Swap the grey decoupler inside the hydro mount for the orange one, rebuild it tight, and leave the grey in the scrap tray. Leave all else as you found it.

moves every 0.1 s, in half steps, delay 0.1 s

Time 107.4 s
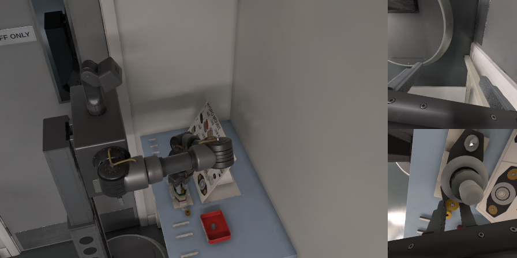C543 R483859541500600500571500571024e522759505 L398948601509600502495498600110e345832598

R499500498500528500500e502498499
R499500498500554500500
R502500499500568500500
R502500499500568500500
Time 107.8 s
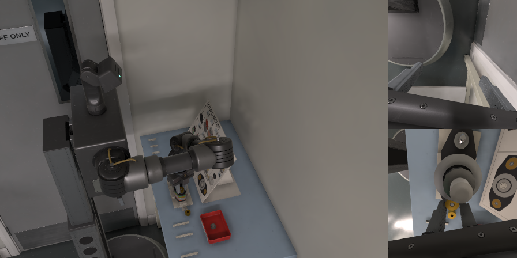C543 R483859541500600500585500553025e522759505 L398948601509600502495498600110e345832598

R500500500500546500500
R501500502500520500500
hold
R501500502
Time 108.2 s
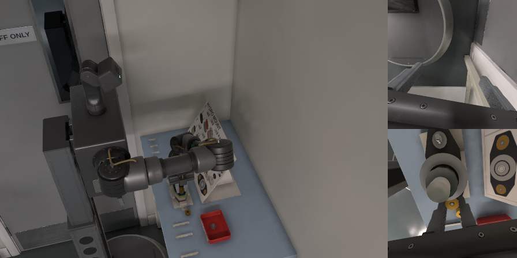C543 R483859541500600500596500529024e522761504 L398948601509600502495498600110e345832598

hold
R501500502500516500500
R501500502500548500500e502498499
R501500502500556500500
R501500502500534500500
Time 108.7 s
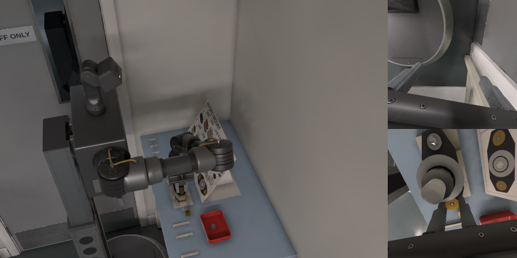C543 R483859541500600500599500515023e522761504 L398948601509600502495498600110e345832598

hold
hold
R503500501502514499500
R503500501502522499510
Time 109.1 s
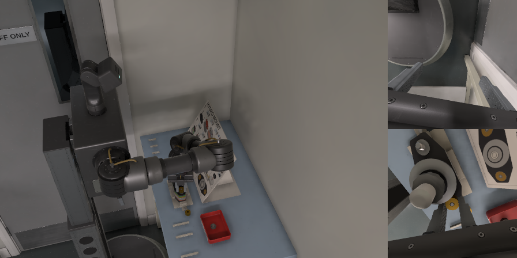C543 R483859541500600500600500501023e522761504 L398948601509600502495498600110e345832598

R503500501500520500509
hold
hold
R501496497
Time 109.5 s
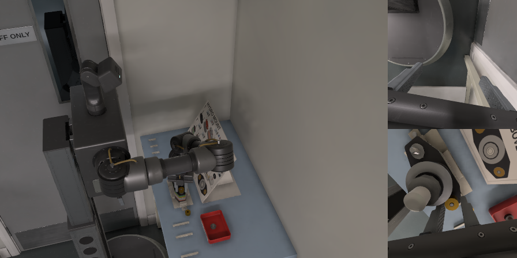C543 R483859541500600500600500491032e522761504 L398948601509600502495498600110e345832598

R505476478500502500500
R511460457
R517480446500490500500
R519518445500476500505
